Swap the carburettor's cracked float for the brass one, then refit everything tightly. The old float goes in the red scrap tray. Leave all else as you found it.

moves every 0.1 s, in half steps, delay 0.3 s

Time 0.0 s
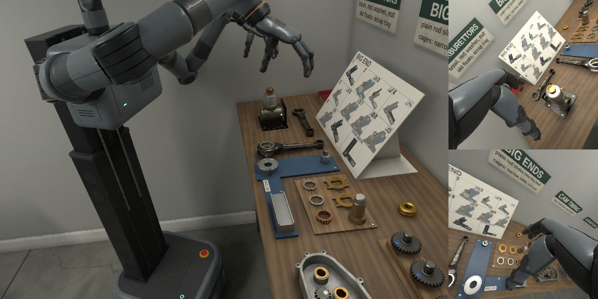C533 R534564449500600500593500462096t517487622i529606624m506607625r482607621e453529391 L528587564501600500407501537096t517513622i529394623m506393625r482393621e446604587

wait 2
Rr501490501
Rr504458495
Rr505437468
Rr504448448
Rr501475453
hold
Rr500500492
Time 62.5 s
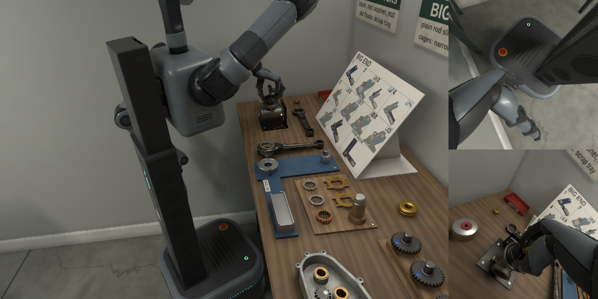C533 R534624544500600500599500514038t517519623i526574624m506574624r487540564e546528476 L406754549436566461426433508096t517513622i529394623m506393625r482393621e382630545

R502434499e486476465
R507442502500502500500
R517458506500502500500r500501498
R538482515500502500500
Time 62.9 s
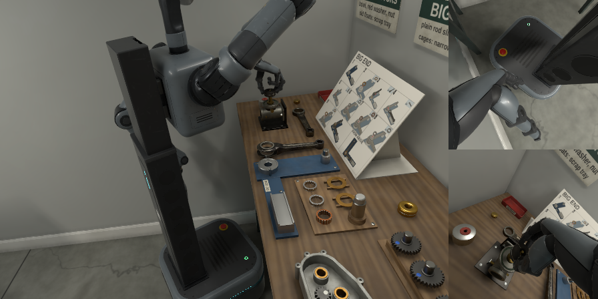C533 R534615544500600500599500513038t517519623i526573625m506574625r487540560e544525472 L406754549436566461426433508096t517513622i529394623m506393625r482393621e382630545

R560500526500502500500
R578516534500502500500r500501498
R590526538500502500500
R595532540500502500500
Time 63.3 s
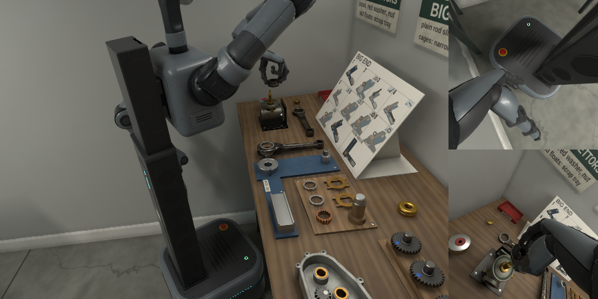C533 R540608546500600500599500512038t517519623i526573625m506574625r487541558e544524467 L406754549436566461426433508096t517513622i529394623m506393625r482393621e383630545

R597534539e517530528
R597536539502502499500
R595538540
R595540540501502497500
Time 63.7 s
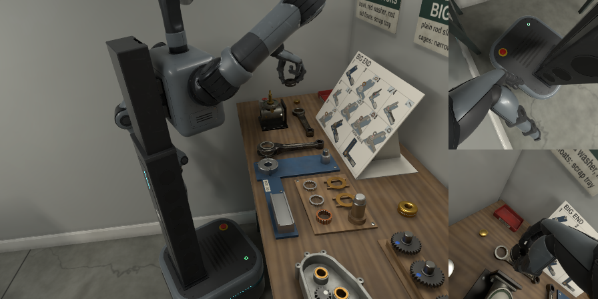C533 R559613554499600500599501511038t517519623i526573625m506574625r487542556e549530470 L406754549436566461426433508096t517513622i529394623m506393625r482393621e383630545

R595542540501502497500
R593542541502502499500
R593542541502502499500
R588538539502502499500
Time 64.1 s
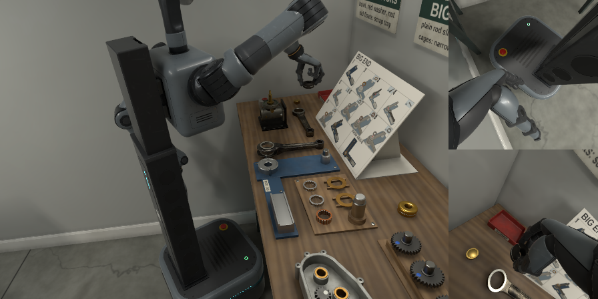C533 R580621562500600499600500509038t517519623i526573625m506574625r487542556e553538477 L406754549436566461426433508096t517513622i529394623m506393625r482393621e382630545

R580536535
R567532530501502497500
R553526525
R537518518502502499500
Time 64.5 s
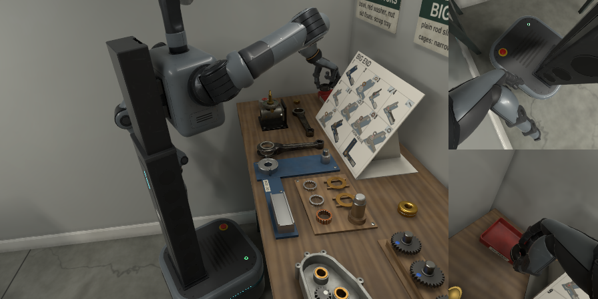C533 R600630570499600500600501507038t517519623i526573625m506574625r487542556e556550486 L406754549436566461426433508096t517513622i529394623m506393625r482393621e382630545

R524512512502502499500
R513506506
hold
hold
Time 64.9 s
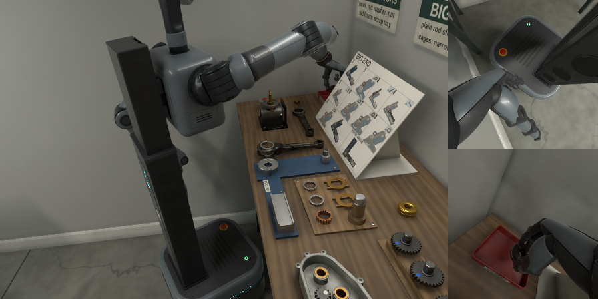C533 R610635575499600500600501506038t517519623i526573625m506574625r487542556e556559493 L406754549436566461426433508096t517513622i529394623m506393625r482393621e382630545

hold
R500516500
R501536502
R500550500
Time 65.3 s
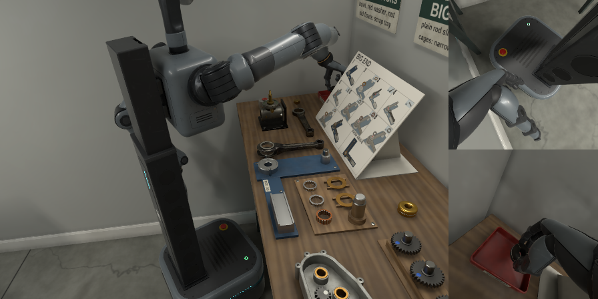C533 R611635575500600500600500506038t517519623i526573625m506574625r487542556e555561494 L406754549436566461426433508096t517513622i529394623m506393625r482393621e382630545

R500550500
R500540500
R500526500
R498512501
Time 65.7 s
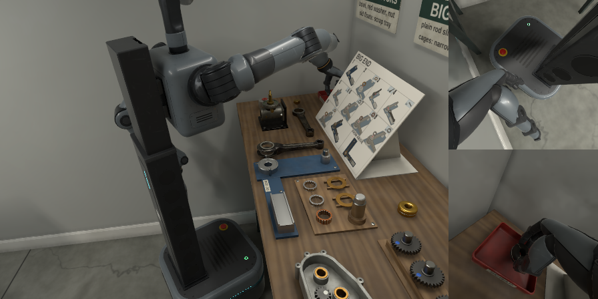C533 R611643575500600500600500506038t517519623i526573625m506574625r487542556e555564496 L406754549436566461426433508096t517513622i529394623m506393625r482393621e382630545

R498504501
hold
R500504500
Rt501512498i500494498m500494498r500501500
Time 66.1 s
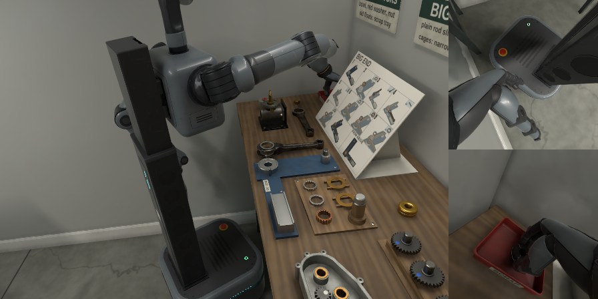C533 R611648575500600500600500505038t516519623i526573625m506574625r487542556e555568497 L406754549436566461426433508096t517513622i529394623m506393625r482393621e382630545

R500502500t500504500i500498500m500498500r500501500
R500500500t500499500i500501500m500501500r500499500
Rt500499500i500501500m500501500r500499500
Rt500499500i500502500m500502500
R500498500t500498500i500503500m500503500
R500494500t500495500i501507500m500506500r500500502
R500478500500502500500t501492500i501509500m500508500r500499505
R497466499t501495500i501507500m500506500r500498506
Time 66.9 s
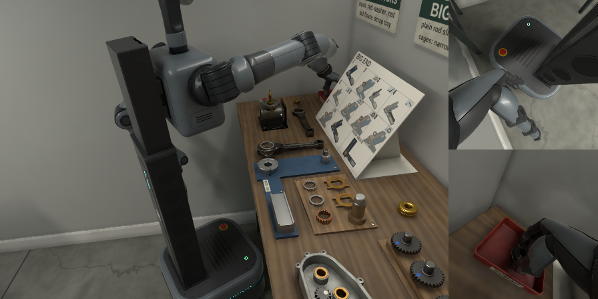C533 R611648575500600500600500506042t516516624i526575625m506576625r487542556e555568497 L406754549436566461426433508096t517513622i529394623m506393625r482393621e382630545

R491462499500504500500i500503500r500498506
R480464497500506500500r500500505
R460464496500508500500r500500504
R440462494500508500500
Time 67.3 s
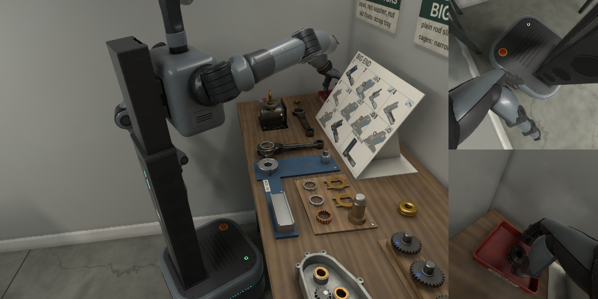C533 R611643575500600500600500504057t517510624i527583625m506583625r487540562e555565496 L406754549436566461426433508096t517513622i529394623m506393625r482393621e382630545

R428450487500508500500e490438485
R425438478498508501500
R430430465498508501500
R440428450498506501500
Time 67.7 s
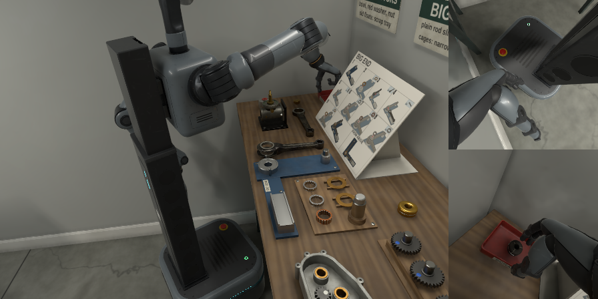C533 R601635575500600501600500499057t517510624i527584625m506584625r487540566e555558494 L406754549436566461426433508096t517513622i529394623m506393625r482393621e382630545

R451430435498506501500
R462436425499508503500
R472442417501508502500
R478446410500508500500
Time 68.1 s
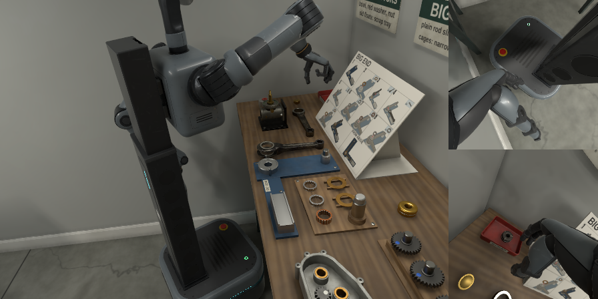C533 R587620566501600500600499494057t517510624i527584625m506584625r487540566e553543486 L406754549436566461426433508096t517513622i529394623m506393625r482393621e382630545

R484454403498508501500
R489460399499508503500
R494466397499508503500
R497472394498508501500
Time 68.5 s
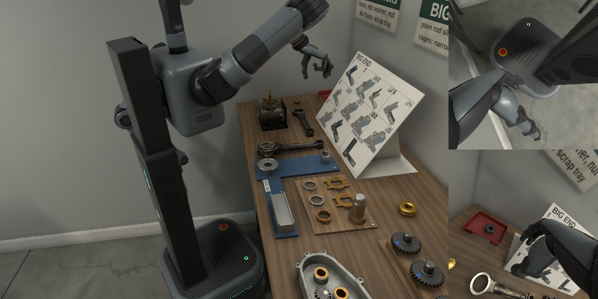C533 R580608548501600501599499488057t517510624i527584625m506584625r487540566e551533469 L406754549436566461426433508096t517513622i529394623m506393625r482393621e382630545

R499476393498508501500e471502398
R500478395498508501500e465510400
R502482394498508501500e462522397
R504488393498506501500
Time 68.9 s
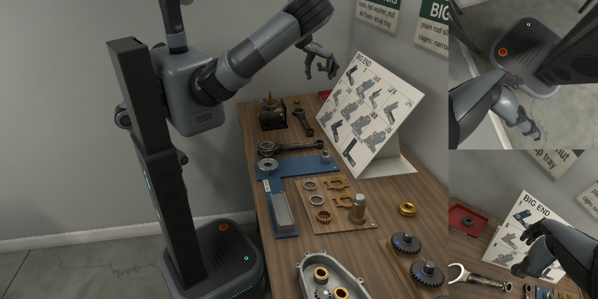C533 R579601526501600501598499482057t517510624i527584625m506584625r487540566e547531447 L406754549436566461426433508096t517513622i529394623m506393625r482393621e382630545

R505492393498506501500
R507494390498508501500
R507496392498508501500
R508500394498508501500
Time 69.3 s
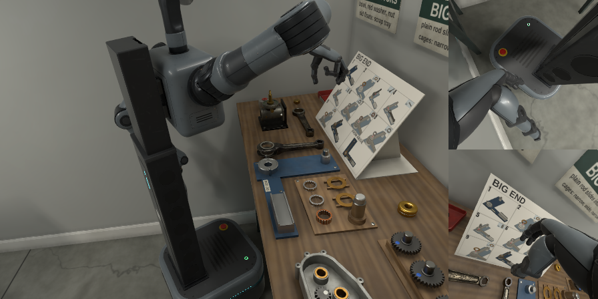C533 R579598503501600501597499478057t517510624i527584625m506584625r487540566e538535425 L406754549436566461426433508096t517513622i529394623m506393625r482393621e382630545

R511502395498508501500
R512506394498508501500
R512510394498508501500e427580451
R513512396498508501500e430580463
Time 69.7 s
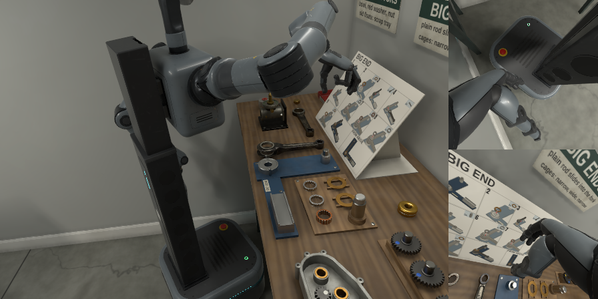C533 R580598480501600501596500472057t517510624i527584625m506584625r487540566e526550405 L406754549436566461426433508096t517513622i529394623m506393625r482393621e382630545

R514514398500508500500
R516520397500508500500
R518524398498508501500e433522488
R519528400498508501500e436498491
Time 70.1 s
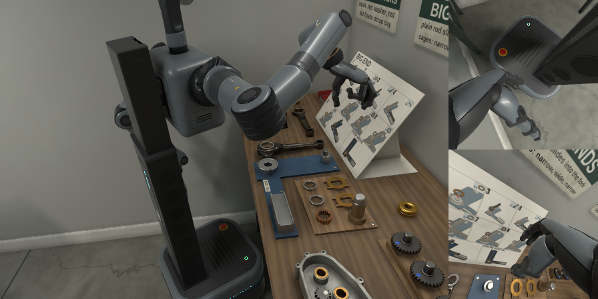C533 R583600457500600500594500467057t517510624i527584625m506584625r487540566e510567395 L406754549436566461426433508096t517513622i529394623m506393625r482393621e382630545

R522532401500508500500e443478497
R525538404500506500500e452468499
R526542408500506500500e467460502
R530548411500508500500e484460504
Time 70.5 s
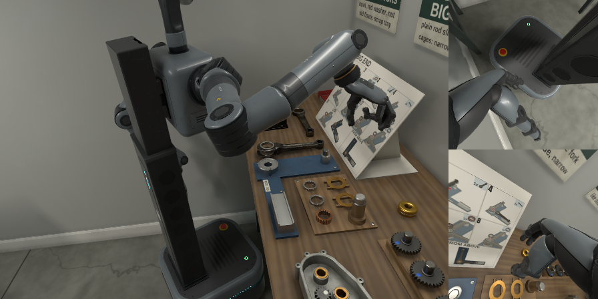C533 R587606435500600500592500461057t517510624i527584625m506584625r487540566e495573392 L406754549436566461426433508096t517513622i529394623m506393625r482393621e382629545

R533556419499508498500e497468503
R536562426499508498500e516482502
R538566438499508498500e526492501
R538566455500506500500e539494502
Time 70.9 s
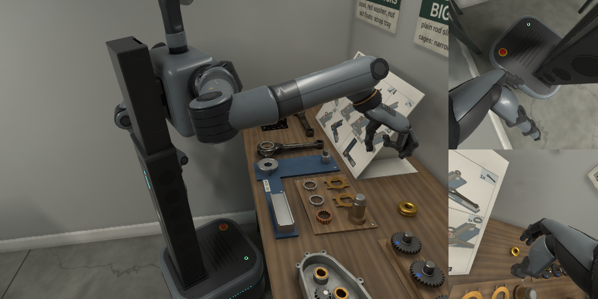C533 R593615415500600500590501457057t517510624i527584625m506584625r487540566e488565392 L406754549436566461426433508096t517513622i529394623m506393625r482393621e382630545

R532562472500506500500e542494503
R527552487499508498500e540494504
R522538496499508498500e534496504
R515524501500508500500
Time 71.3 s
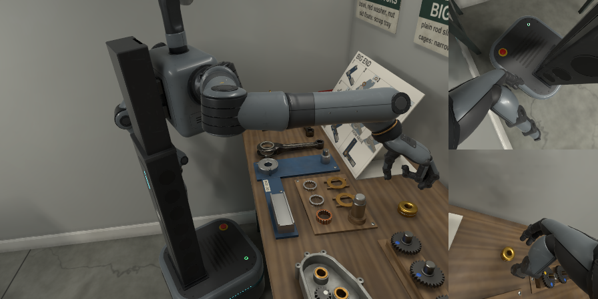C533 R600629403499600500588501452057t517510624i527584625m506584625r487540566e494562392 L406754549436566461426433508096t517513622i529394623m506393625r482393621e382630545

R507512502
hold
hold
hold
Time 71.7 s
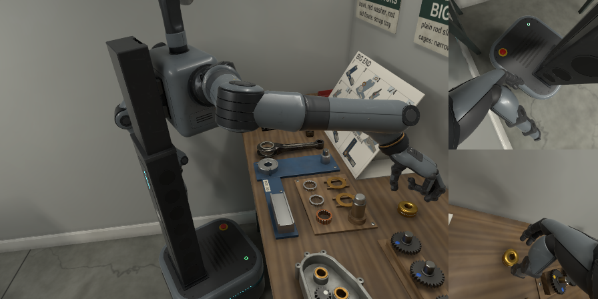C533 R605636402500600501585501447057t517510624i527584625m506584625r487540566e501561393 L406754549436566461426433508096t517513622i529394623m506393625r482393621e382630545

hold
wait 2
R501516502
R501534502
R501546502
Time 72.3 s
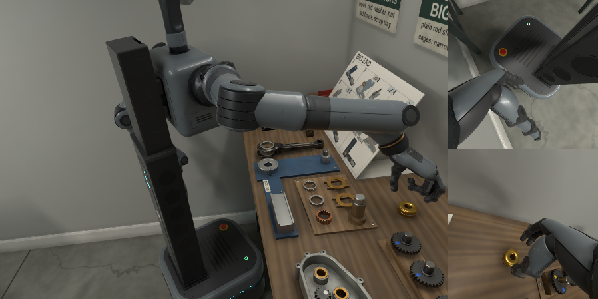C533 R605637402500600500585500447057t517510624i527584625m506584625r487540566e501561393 L406754549436566461426433508096t517513622i529394623m506393625r482393621e382630545

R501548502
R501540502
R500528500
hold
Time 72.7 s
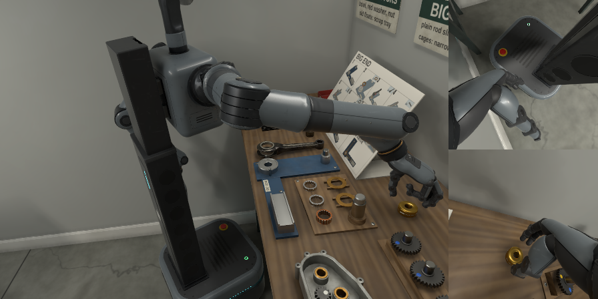C533 R605643402500600500585500447057t517510624i527584625m506584625r487540566e504561394 L406754549436566461426433508096t517513622i529394623m506393625r482393621e382630545

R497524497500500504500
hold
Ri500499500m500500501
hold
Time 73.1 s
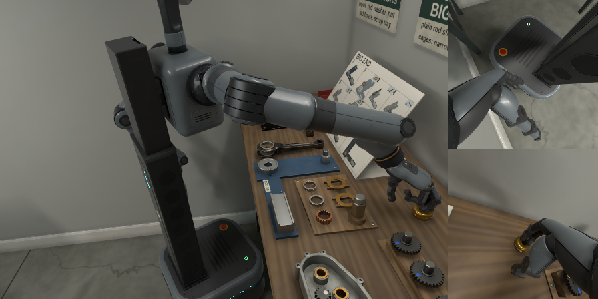C533 R605646403503600500585498447058t517510624i527584625m506584624r487540566e507560395 L405754549436566461426433508096t517513622i529394623m506393625r482393621e382630545

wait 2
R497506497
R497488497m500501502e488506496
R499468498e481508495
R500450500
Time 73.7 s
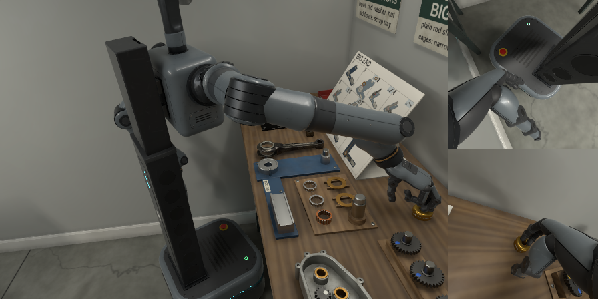C533 R605646402503600499585496447057t517510624i527584624m506583624r487540566e507560395 L405754549436566461426433508096t517513622i529394623m506393625r482393621e382630545

R498454501m500499499
R499470503
R501488502
hold
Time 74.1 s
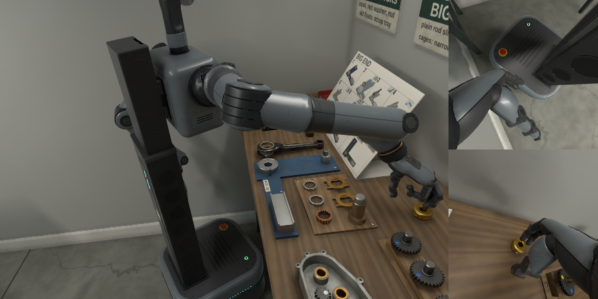C533 R605641402500600500585500447057t517510624i527583625m506584626r487540566e503561394 L406754549436566461426433508096t517513622i529394623m506393625r482393621e382630545

hold
R500498500
hold
R500500500
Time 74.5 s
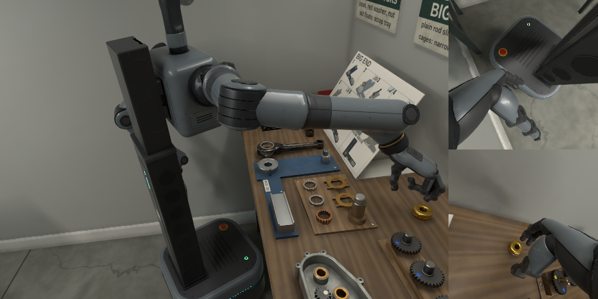C533 R605637402500600500585500447056t517510624i527583625m506583625r487540566e502561393 L406754549436566461426433508096t517513622i529394623m506393625r482393621e382630545

hold
hold
hold
R512508493
R525516486
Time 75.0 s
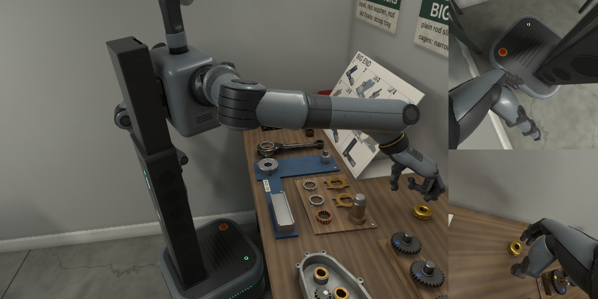C533 R605637402500600500585500447056t517510624i527583625m506583625r487540566e502561393 L406754549436566461426433508096t517513622i529394623m506393625r482393621e382630545

R534524482
R536530482
R525538486
R510540494
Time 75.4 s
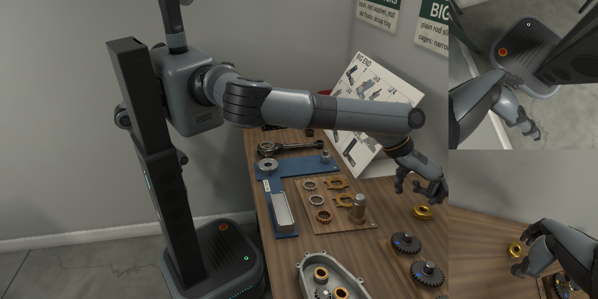C533 R608639400500600500585500447056t517510624i527583625m506583625r487540566e505560394 L406754549436566461426433508096t517513622i529394623m506393625r482393621e382630545

R502534499
R499524498
R500512500
hold
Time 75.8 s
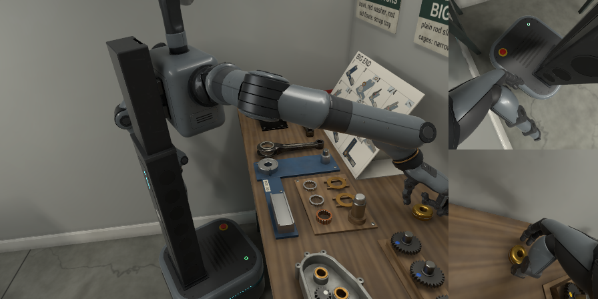C533 R613647398500600500585500447056t517510624i527583625m506583625r487540566e513559397 L406754549436566461426433508096t517513622i529394623m506393625r482393621e382630545

R500500500
hold
hold
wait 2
Rt500505500i500495500m500495500
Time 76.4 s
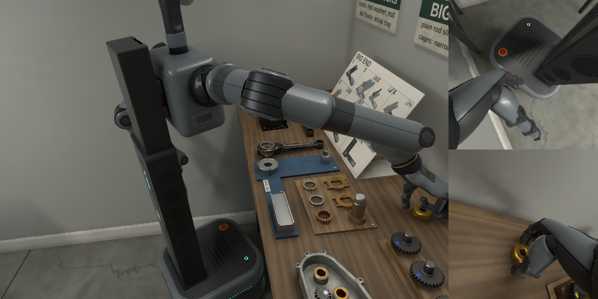C533 R613649398500600500585500447056t517510624i527583625m506583625r487540566e515559397 L406754549436566461426433508096t517513622i529394623m506393625r482393621e382630545

hold
Rt500505500i500495500m500495500
Rt500504500i500495500m500495500
Rt500504500i500495500m500495500
Rt500504500i500495500m500495500
Rt500499500i500495500m500495500
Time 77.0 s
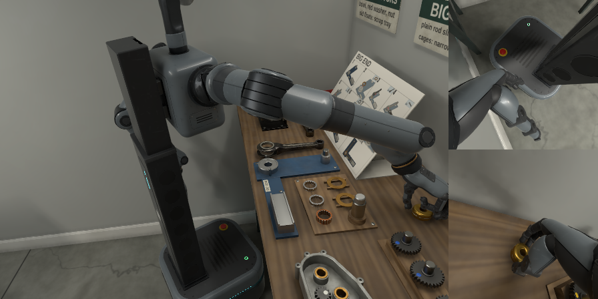C533 R613649398500600500585500447047t517515624i526578625m506578625r487540566e515559397 L406754549436566461426433508096t517513622i529394623m506393625r482393621e382630545

Rt500503500i500499500m500499500
Rt500510499i500497500m500497499r500501498
Rt501517497i500496499m500495498r500500497
R498490501t501517497i500494499m500493498
R498474501500498500500t501517497i499491498m500491497r500500497
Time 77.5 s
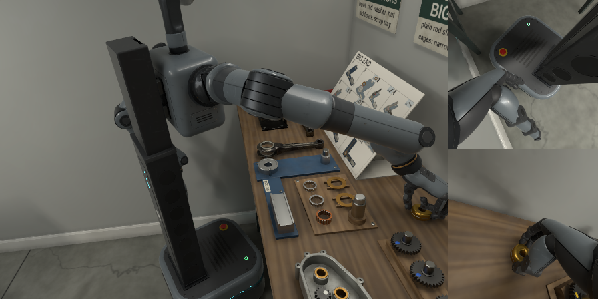C533 R613649398500600500585500447041t517515624i526573625m506573625r487540566e515559397 L406754549436566461426433508096t517513622i529394623m506393625r482393621e382630545

R488454502500494500500i499490498m500490497r500500497
R473438508500490500500
R460424520500490500500t502516497r500500497
R455416533500490500500
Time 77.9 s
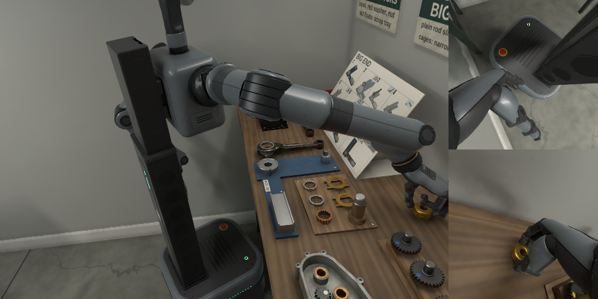C533 R613647398500600500585500447038t517519623i526574625m506574625r487540563e513559397 L406754549436566461426433508096t517513622i529394623m506393625r482393621e382630545

R454416546500490500500
R455420556501490502500m500491498r500501498e446508493
R457428566501490502500e462512496
R461432575501490502500e473508498
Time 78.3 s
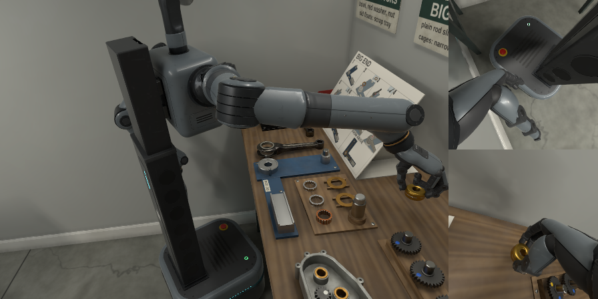C533 R605631402501600500589499454038t517518624i526573625m506573624r487540560e500560393 L406754549436566461426433508096t517513622i529394623m506393625r482393621e382630545

R463438581501490502500r500501499e485502499
R465444587501490502500e496500500
R467450590501490502500e506496500
R468456594501490502500e517494500
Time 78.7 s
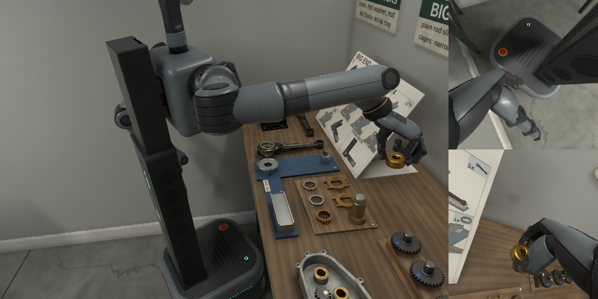C533 R596615415501600500592499460038t517518624i526573625m506573625r487541558e490561392 L406754549436566461426433508096t517513622i529394623m506393625r482393621e382630545

R469460596500490500500e529494502
R469464598500490500500e537494503
R469470598501490502500e545488504
R468474600501488502500e555486509
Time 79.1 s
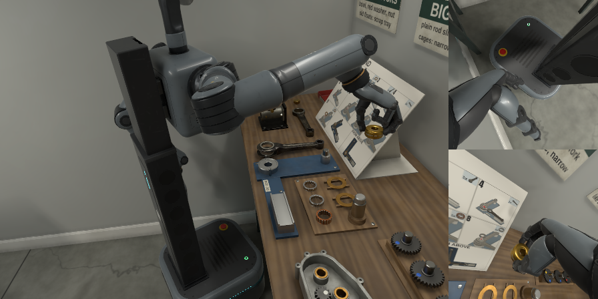C533 R589604434500600500595499467038t517518624i526573625m506573625r487542557e491561393 L406754549436566461426433508096t517513622i529394623m506393625r482393621e382630545

R468478600501490502500e563480514
R468482600500490500500e570478520
R466486601500490500500e575476527
R465488604502490499500
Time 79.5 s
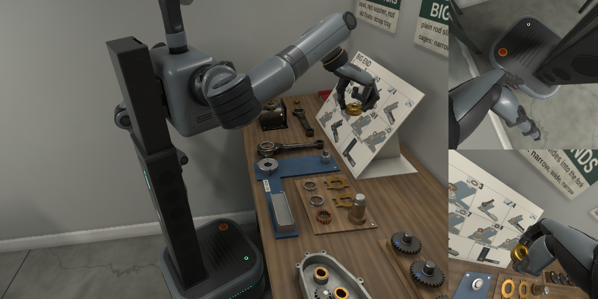C533 R582597455500600500597500475038t517518624i526573625m506573625r487542557e501559394 L406754549436566461426433508096t517513622i529394623m506393625r482393621e382630545

R465492602503490501500
R464496600501490502500
R461500599500488500500
R459504600500488500500
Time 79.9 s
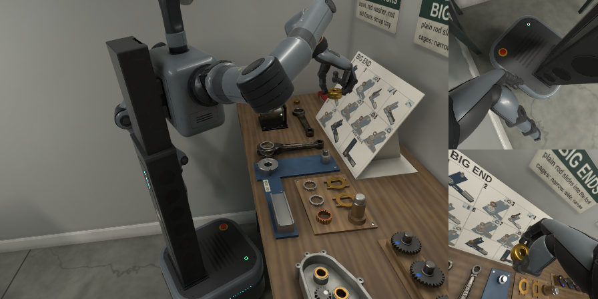C533 R575594478501600500598499482038t517518624i526573625m506573625r487542557e517553399 L406754549436566461426433508096t517513622i529394623m506393625r482393621e382630545

R457506598500490500500e573468583
R454510597502490499500
R451512594502490499500
R448516591501490502500
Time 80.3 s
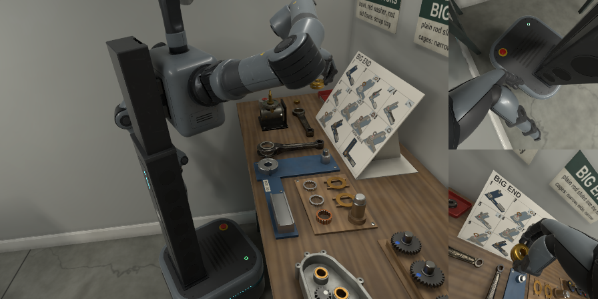C533 R567594499500600499599500490038t517518624i526573625m506573625r487542557e535547413 L406754549436566461426433508096t517513622i529394623m506393625r482393621e382630545

R442522589501490502500
R439526586500490500500e535484607
R437528580502488499500e522486605
R436532572502488499500
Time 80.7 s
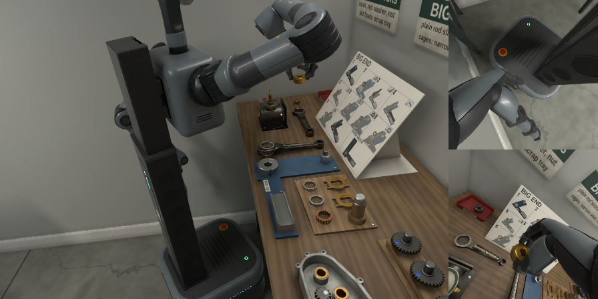C533 R556596520500600500600500497038t517518624i526573625m506573625r487542557e548542434 L406754549436566461426433508096t517513622i529394623m506393625r482393621e382630545

R439534558500490500500
R448534544501490502500
R463536527503490501500
R481542512503490501500
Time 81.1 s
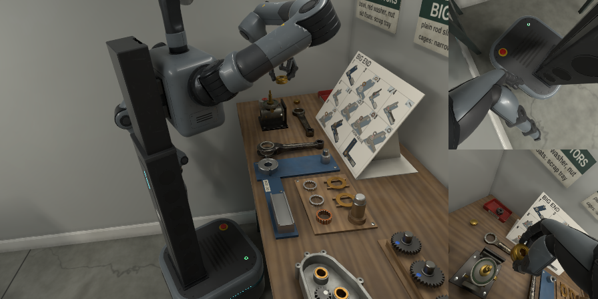C533 R543602537501600500600499505038t517518624i526573625m506573625r487542557e554539457 L406754549436566461426433508096t517513622i529394623m506393625r482393621e382630545

R492540501500492500500
R497532499
R500520500
hold
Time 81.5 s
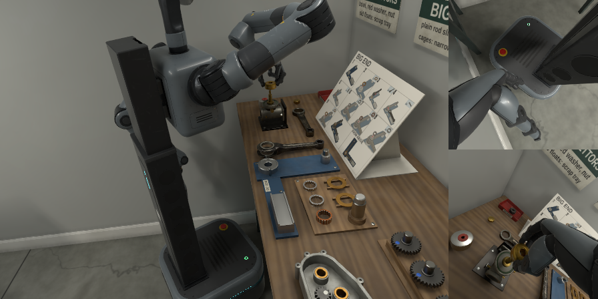C533 R535611544500600500599500512038t517518624i526573625m506573625r487542557e556541468 L406754549436566461426433508096t517513622i529394623m506393625r482393621e382630545

hold
R499500498
hold
R500500500
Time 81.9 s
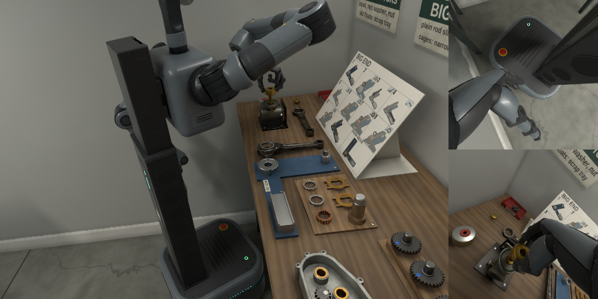C533 R535615544500600500599500514038t517518624i526573625m506573625r487542557e556543470 L406754549436566461426433508096t517513622i529394623m506393625r482393621e382630545

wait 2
R498500501
R498504501
R498514501
R500526500
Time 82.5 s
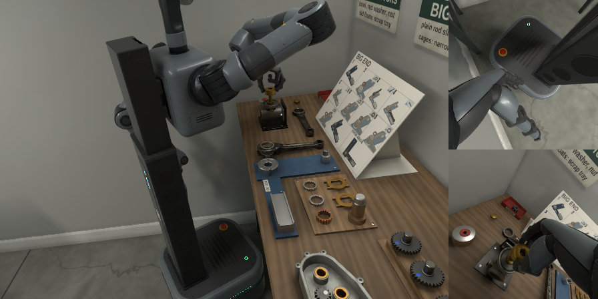C533 R535615544500600500599500514038t517518624i526573625m506573625r487542557e556543470 L406754549436566461426433508096t517513622i529394623m506393625r482393621e382630545

R500530500
R500530500
R499528498
R500522500
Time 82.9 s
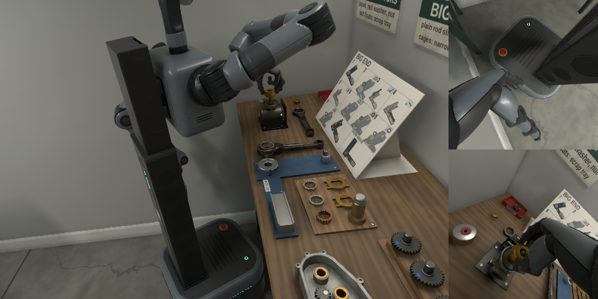C533 R534618544500600500599500514038t517518624i526573625m506573625r487542557e557545471 L406754549436566461426433508096t517513622i529394623m506393625r482393621e382630545

hold
R500502500
hold
hold
